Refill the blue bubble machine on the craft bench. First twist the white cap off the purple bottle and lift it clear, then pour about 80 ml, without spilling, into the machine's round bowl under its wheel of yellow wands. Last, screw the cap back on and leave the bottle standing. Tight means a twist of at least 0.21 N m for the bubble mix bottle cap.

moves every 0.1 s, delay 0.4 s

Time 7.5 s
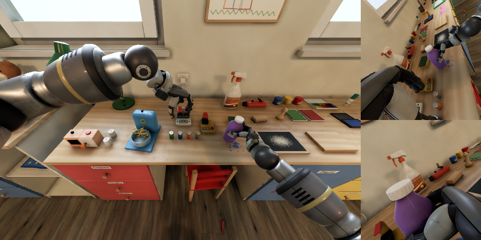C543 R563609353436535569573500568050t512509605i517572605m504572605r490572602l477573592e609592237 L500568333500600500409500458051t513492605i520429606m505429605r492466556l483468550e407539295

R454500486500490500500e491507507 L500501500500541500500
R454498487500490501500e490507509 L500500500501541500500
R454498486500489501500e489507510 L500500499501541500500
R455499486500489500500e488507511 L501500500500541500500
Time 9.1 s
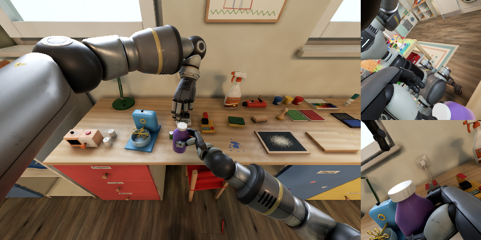C543 R500600333412534532534500594050t512509605i517572605m504572605r490572602l477573592e594599252 L500567333500600500536501593051t513492605i520429606m505429605r492466556l483468550e450520307

hold
L501504500500500501500
L502510500500500502500e507502500
L503515501499500504500e510505500
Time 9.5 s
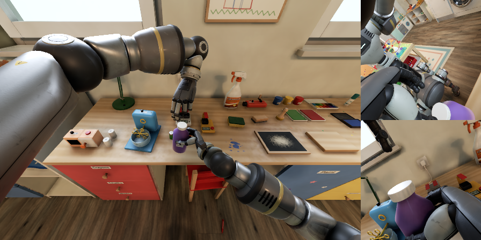C543 R500600332412534532534500594050t512509605i517572605m504572605r490572602l477573592e595599252 L500568333500600500537500593051t513492605i520429606m505429605r492466556l483468550e451520307

L503518501499500504500e512509501
L503521501499500504500e511511501
L502520502500500503500
L502518500500500502500
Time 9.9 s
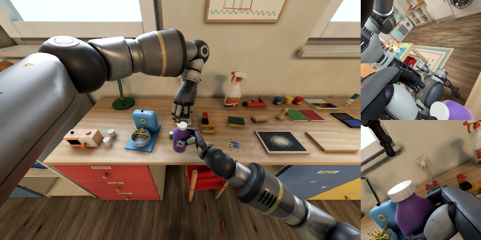C543 R500600333412534532534500594050t512509605i517572605m504572605r490572602l477573592e595599252 L500571333497600499537502593051t513492605i520429606m505429605r492466556l483468550e453522307

L501515500
L499510500500500501500t500497500i500503500m500504500
L499507500t500496500i500505500m500505500
L500504500t500496500
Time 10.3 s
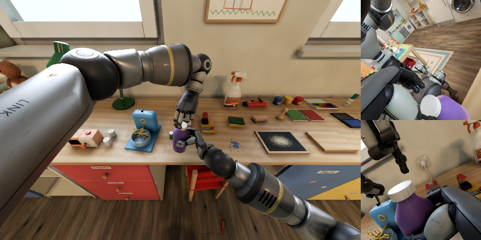C543 R500600333412534532534500594050t512509605i517572605m504572605r490572602l477573592e595599252 L502580333492600498537505593051t513492605i520429606m505429605r492466556l483468550e457527308

Rt504532492i501481498m499491499r499495499 Lt500496500i500502500r500500499
Lt500485498i500507499m500507498r500500498l500500499
Lt500499500i500503500m500503500r500500499l500499500
Lt500501500i500505500m500504500
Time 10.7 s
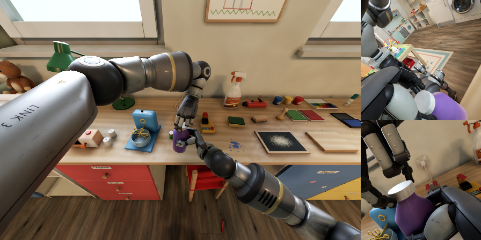C543 R500600333412534532534500594050t512509605i517572605m504572605r490572602l477573592e595599252 L501584334491600498537505593043t513489605i520433606m505434605r492466556l483468550e458529308

Lt500493499
Lt501477494i499510498m500509497r500500499l500500498
Lt503464487i498516495m500515494r500500497
Lt503464485i498518494m499517493
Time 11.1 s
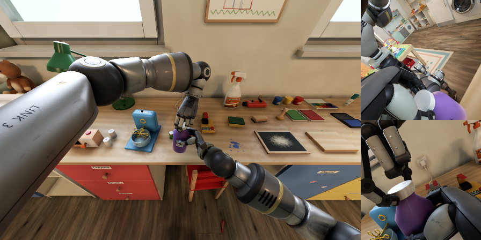C543 R500600333412534532534500594050t513509605i517572605m503572605r489571602l477573592e595599252 L501584334491600498537505593036t513486605i520437605m505437605r492466555l482467550e458529308

L500500499501489500500t503464485i498519494m499519493r500500498l501500498
Rt501532492m500492499r501495500 L500500499503470500500r500500498e483500502
L499500500504457501500t505464485r500500498l501500498
L500500500504452501500t509464485i498517495m500520492r500500498l500500498e465498499
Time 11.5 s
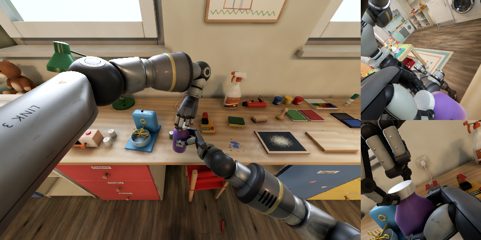C543 R500600333412534532534500594050t514509605i517572605m503572605r489571602l477573592e595599252 L501584334491600498537505593030t513482604i520440605m505438605r492466552l482467548e458529308

L501499500503462500500t515464485i497515495m500522491r500500498
L500498501501481500500
Lt521464485r500499498l500499498
hold
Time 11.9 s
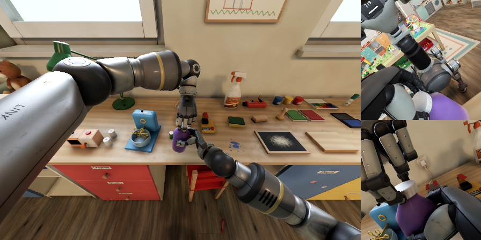C543 R500600333411534531534500594050t511510604i517573605m503573606r489573602l477573592e595599252 L501584333491600498481500598028t501480603i521443604m506436605r492466550l483467546e447529308

hold
L500500500500511499500t513463484i498518495m498521492r500499499l500499499
L500500500499521499500t503471490i498514496m499514495
L501500500498516500500t496490498i499505499m500504499e515499501
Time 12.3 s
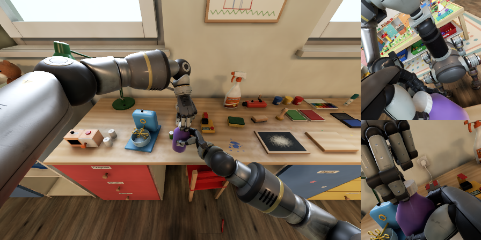C543 R500600333411534531533501594050t512510604i517573605m503573606r489573602l477573592e595598253 L501584334491600497466500594029t506481604i520441605m507437605r492466548l482466544e443529307

Lt493501500i499500500m501498500r500501501l500501501
Lt493502500i501500500m501498500
Lt495501500m501498500
L500500500i500500499m501499500
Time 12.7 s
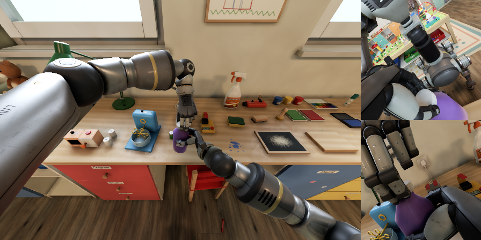C543 R500600333412534532534500594050t512510604i517573605m503573606r489572602l477573592e595599252 L501584334492600497485501599030t522482604i519439605m504440604r492465547l482465543e448529308

Lt497502500i500498500m501497500
Lt497507499i499493500m501493500r500500501l500500501
Lt497510499i500490500m500489500r500500502l501501502
Lt498506500i500493500m500492500r500500504l501501504
